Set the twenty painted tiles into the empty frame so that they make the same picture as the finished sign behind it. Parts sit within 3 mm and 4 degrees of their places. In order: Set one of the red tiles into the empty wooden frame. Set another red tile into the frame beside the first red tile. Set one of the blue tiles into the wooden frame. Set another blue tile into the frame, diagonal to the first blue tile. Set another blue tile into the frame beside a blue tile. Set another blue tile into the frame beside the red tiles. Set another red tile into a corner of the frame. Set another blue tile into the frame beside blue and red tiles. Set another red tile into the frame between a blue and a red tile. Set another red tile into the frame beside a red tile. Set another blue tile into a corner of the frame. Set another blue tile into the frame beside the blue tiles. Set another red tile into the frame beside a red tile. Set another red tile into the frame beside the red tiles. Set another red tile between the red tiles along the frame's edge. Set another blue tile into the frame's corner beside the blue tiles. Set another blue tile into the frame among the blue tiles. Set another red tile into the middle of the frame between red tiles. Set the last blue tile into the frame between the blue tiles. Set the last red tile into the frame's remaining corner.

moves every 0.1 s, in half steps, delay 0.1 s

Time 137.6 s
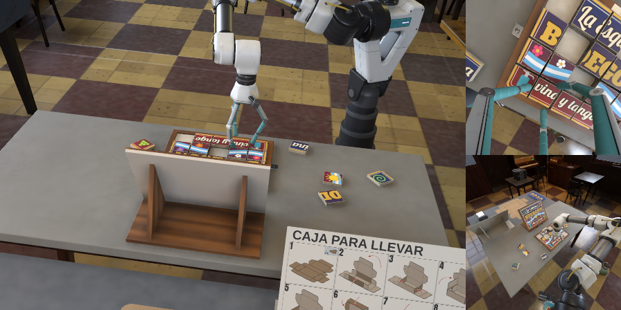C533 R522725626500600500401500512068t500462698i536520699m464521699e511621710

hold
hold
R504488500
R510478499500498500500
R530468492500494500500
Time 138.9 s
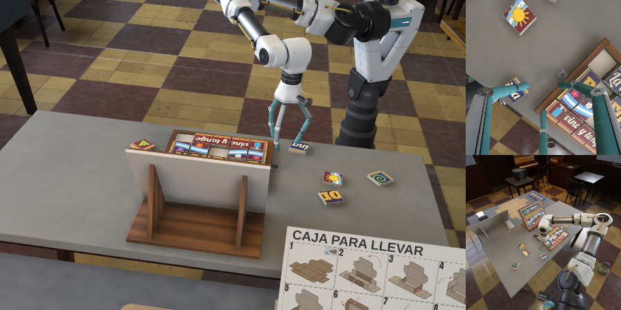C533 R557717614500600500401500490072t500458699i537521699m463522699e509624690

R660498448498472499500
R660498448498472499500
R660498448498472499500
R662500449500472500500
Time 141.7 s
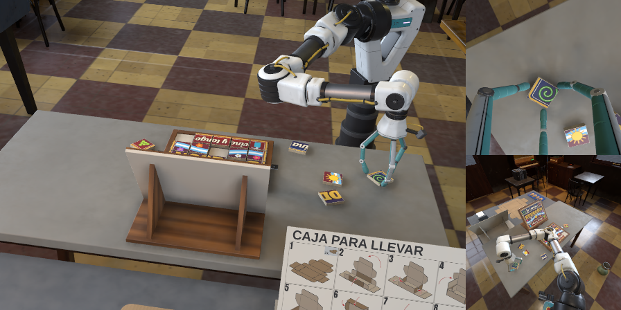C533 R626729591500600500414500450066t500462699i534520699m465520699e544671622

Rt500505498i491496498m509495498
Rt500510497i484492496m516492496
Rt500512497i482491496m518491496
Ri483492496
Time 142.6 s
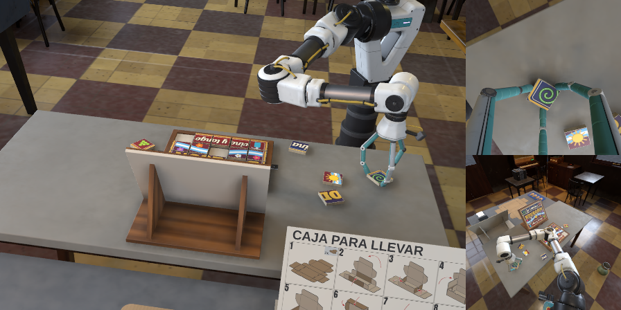C533 R626729591500600500414500450056t500468698i531517699m468517699e544671622

R462438499500526500500m518493496
R430442494500548500500
R399456491500568500500
R372472487500586500500
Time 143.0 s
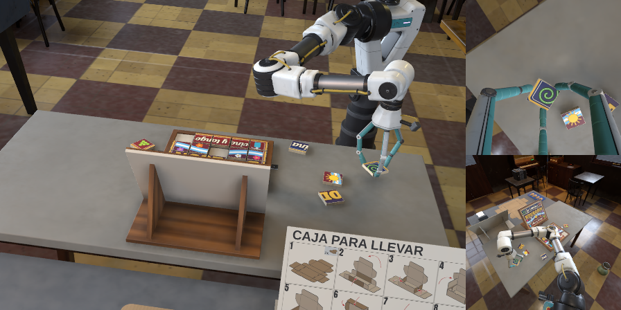C533 R618720590500600500406500466056t500468698i531517699m469517699e541667624

R357484485500596500500
R348490485499602502500t500508499i482493496m519494496
R346494484499602502500
R348496485499602502500
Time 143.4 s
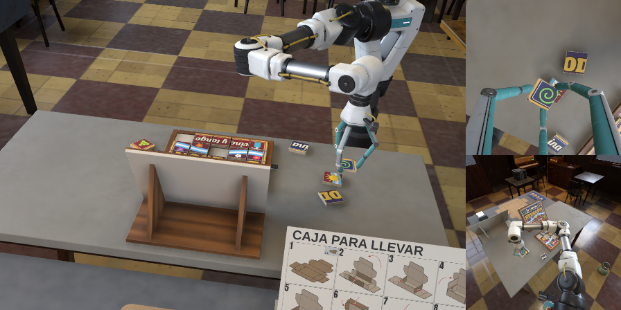C533 R595717587500600500402500520056t500468698i531517699m469518699e526658638

R348496485499604502500
R348496485499604502500i481494496
R346496484499604502500
R346498484499604502500e475452564
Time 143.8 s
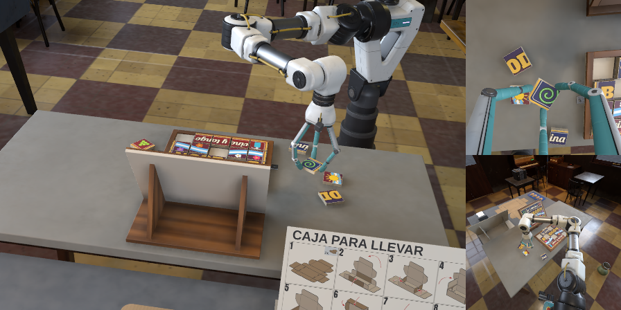C533 R569717584500600500430500572056t500468698i531517699m469518699e516646654

R346504484499602502500
R350510484497600501500
R365518487497590501500
R390520491499574502500
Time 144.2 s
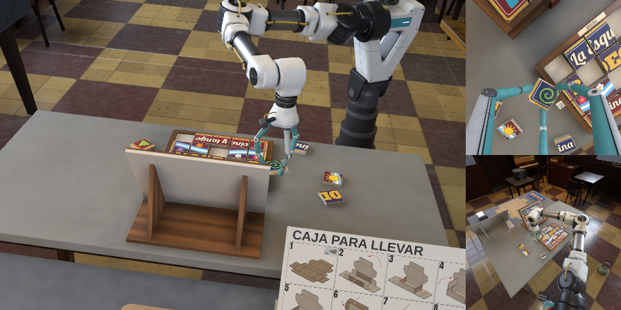C533 R544719581500600500482500598056t500469698i531517699m469518699e512638664

R422518495500552500500i480494496m520494496
R455512498499530502500
R479504500499514502500
hold
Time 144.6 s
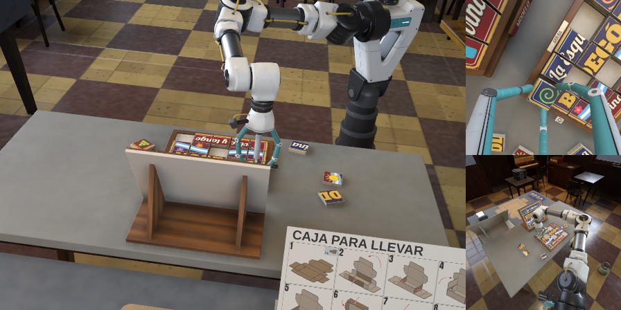C533 R531722579500600500511500599056t500469698i531518699m469518699e512636667

hold
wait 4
R503498502t500506499m520495496
hold
hold
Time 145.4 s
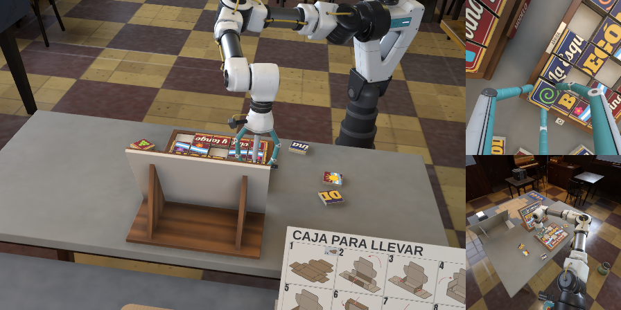C533 R530722579499600500512500599056t500469698i531518699m469519699e512636667

R502496504i480495496
hold
Rt500505499
Ri480494495
R502500501
R500510500500502500500
R500514500t500502499i490497498m510497498
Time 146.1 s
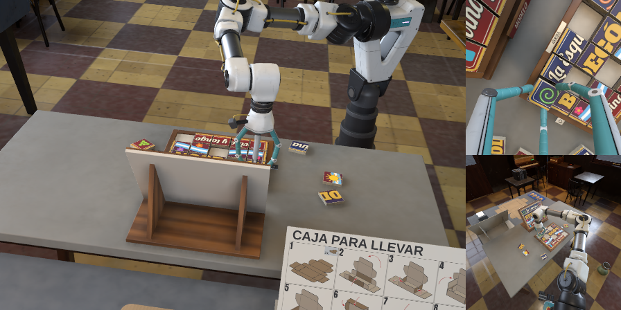C533 R530722579499600500512500599056t500469698i531518699m469519699e512636666

R500514500t500501500i500500501m500500501
Rt500499500i501501500m499501500
R501502503498500499500t500498500i501501500m499501500
Rt500497500i501501499m499501499
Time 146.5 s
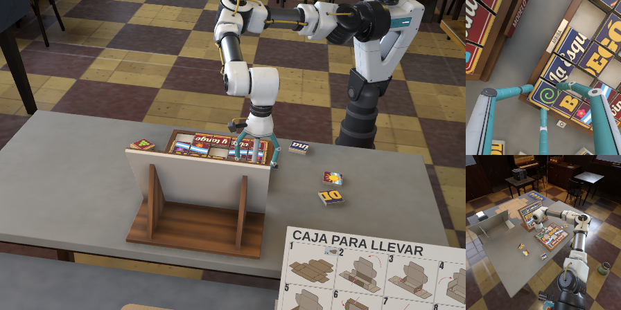C533 R530725579499600500513500599059t500468698i533519700m467520700e512637666

Rt500497500i502501500m498501500
Rt500493500i506503500m496502500
Rt500493501i506504501
Rt500494501i506504501m498500500
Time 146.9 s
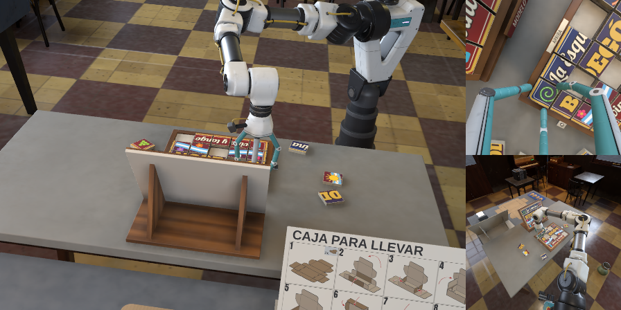C533 R530725579500600500513500599065t500464698i534520699m465521699e512636666

Ri505503501
R503496502
R503488502
R509478500500498500500
R525468496500494500500i498499499
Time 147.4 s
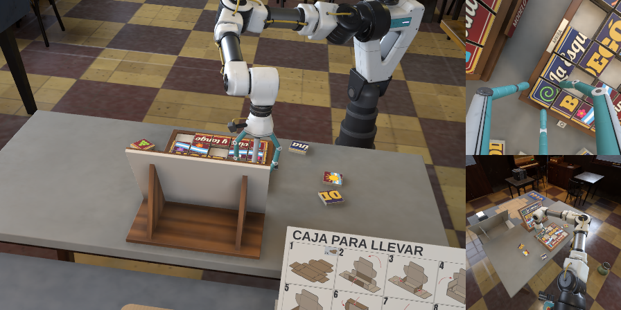C533 R530725579500600500513500599075t500458699i541523700m463521699e512636666

R547462490500490500500i496498499
R576464483500484500500i496498500
R601468477500478500500
R620476471500474500500
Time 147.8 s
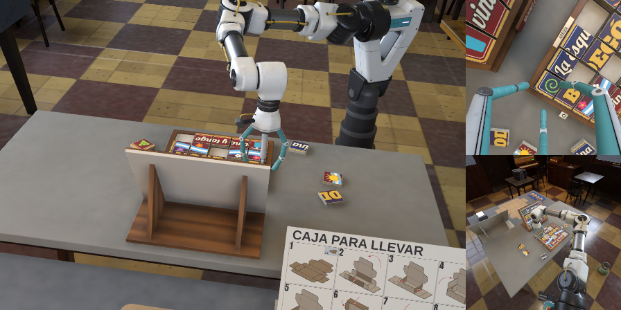C533 R537720577500600500508500600073t500458699i538522699m463521699e512638664

R631486468500472500500
R633494468500472500500
R633502468500472500500
R631512468500472500500
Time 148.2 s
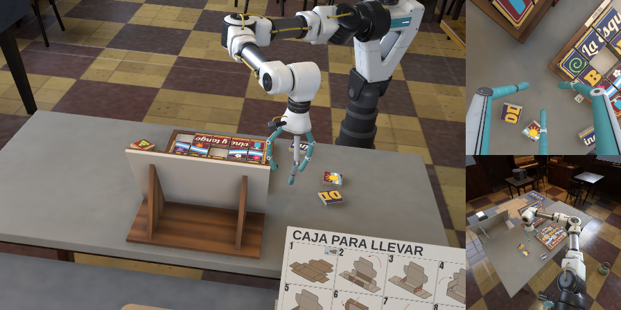C533 R557717572500600500493500600072t500458699i537521700m463521699e517648652

R625522470500474500500
R608528476500478500500
R583530483500482500500e541536452
R552524490
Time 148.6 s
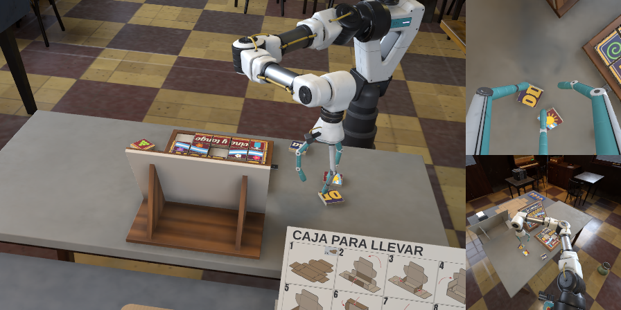C533 R578721566500600500478500597072t500458699i537521700m463521699e526659638

R528514495498494499500
R512506500
hold
hold
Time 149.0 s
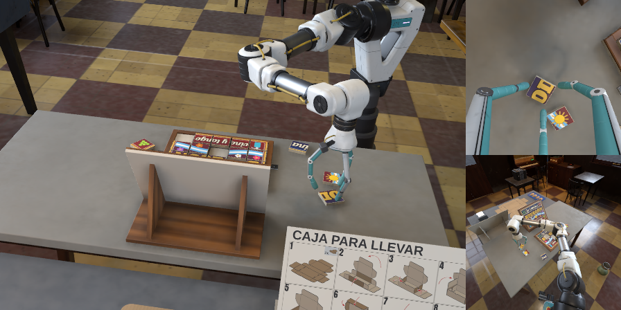C533 R584724565500600500473500596072t500458699i537521700m463521699e529662634

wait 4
R499498502
hold
hold
R501496503
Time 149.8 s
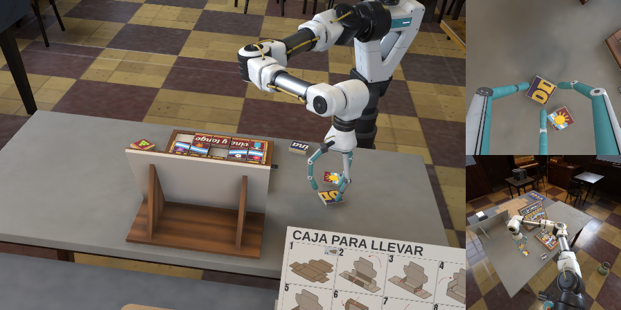C533 R584725565500600500473500596072t500458699i537521700m463521699e529661635

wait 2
R504500500500498500500
R506504497500496500500
R506518497
R504528500t500503500i498498500m502499500
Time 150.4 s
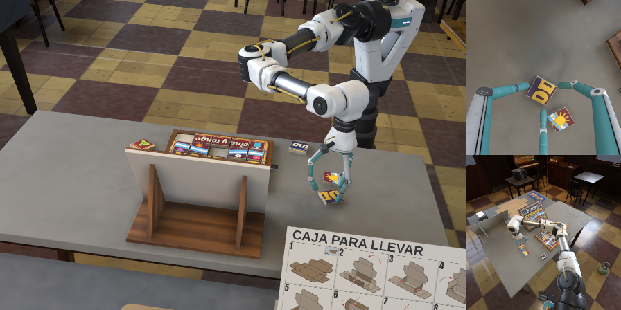C533 R585725564500600500472500596072t500458699i537521700m463521699e530662634

R502528504t500508500i493495500m507496500
R501520503t500501500i499499500m501500500
R502510501t500505499i493496498m507496499
Rt500509498i487493497m513493498
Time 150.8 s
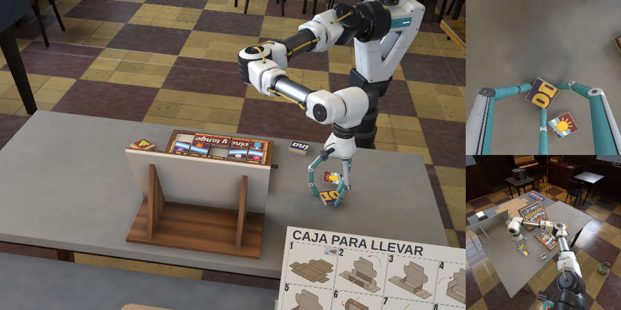C533 R585730564500600500471500596064t500462699i533519700m466519699e530663634

Rt500515497i481490496m519489496
Rt500512498
Rt500509498
Ri482491496m518491496
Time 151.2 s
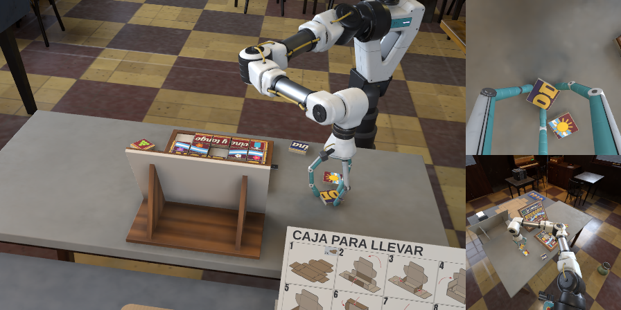C533 R585730564500600500471500596056t500468698i531517699m468517699e530663634

R502492504i482492496m518492496
R502478504
R497460505
R487444511500502500500
R463440520500506500500
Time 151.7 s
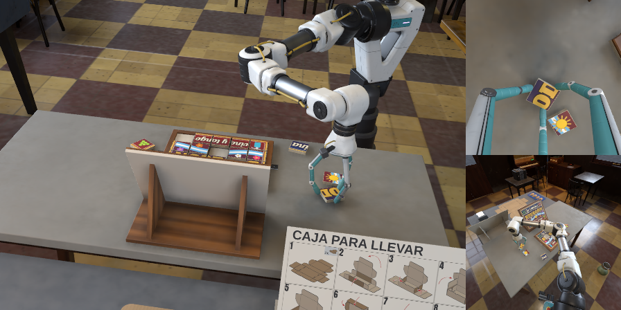C533 R585726564500600500471500596056t500468698i531517699m468517699e530663634

R432442535499512502500i481493496m519493496
R399454548500518500500
R375470562500524500500
R361482571500526500500
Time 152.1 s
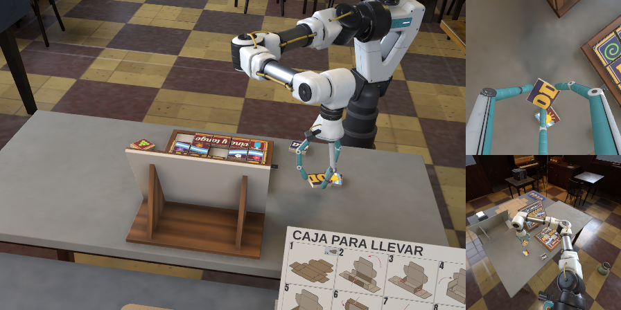C533 R573718570500600500478500598056t500468698i531517699m468517699e524656641

R355490574500526500500
R352494575500526500500e454404621
R352498575500526500500t500507499i480494496m520494496
R353504573500528500500
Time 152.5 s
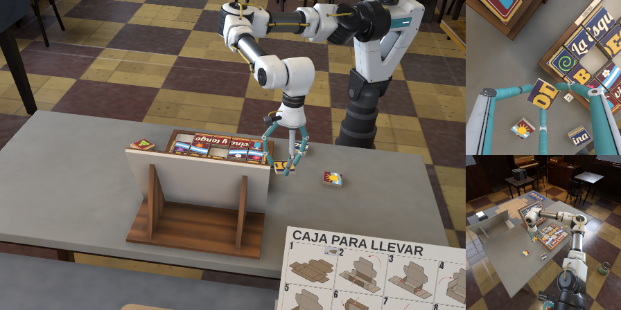C533 R548717581500600500493500600056t500468698i531517699m468517699e513640661

R356510572500526500500
R368516566500524500500
R393520554500520500500
R424518540499514502500
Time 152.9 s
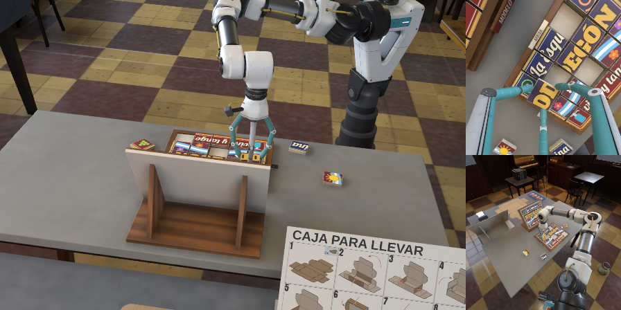C533 R525720592500600500507500600056t500469698i531517699m469518699e510628678

R457514524
hold
hold
hold
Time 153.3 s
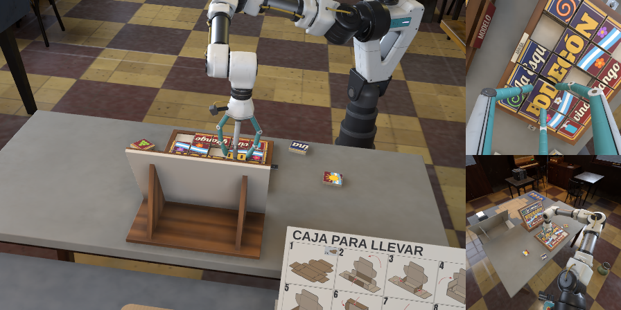C533 R517722596500600500512500599056t500469698i531517699m469518699e510625683

Rt500506499i479494495m521494495
hold
Ri480495496m520495496
Rt500505499
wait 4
R502506501500502500500i479495496
R503514499t500503500i484497497m515496497
R503516499t500501500i495499499m505499499
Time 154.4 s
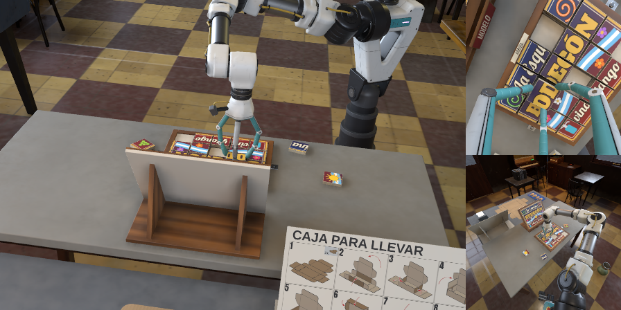C533 R517723596500600500512500599056t500469698i531518699m469518699e510625683

R503512499500502500500t500499500i501500500m499500500
Rt500499500m499501500
Rt500498500i501501500m499501500
Rt500497500i502501500m498501500
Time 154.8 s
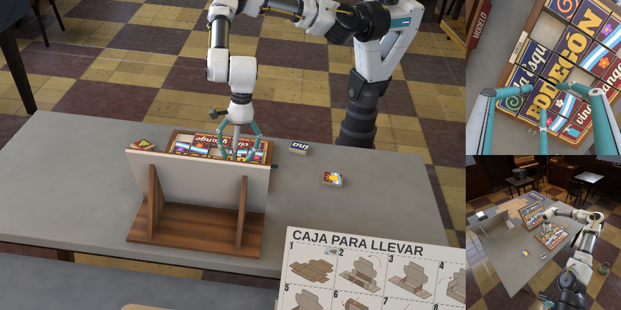C533 R517725596500600500513500599060t500467698i533518699m467519699e510626682

Rt500493500i504503500m496503500
Rt500493500i505503500m494503500
Rt500494501m495503501
Rm496502501
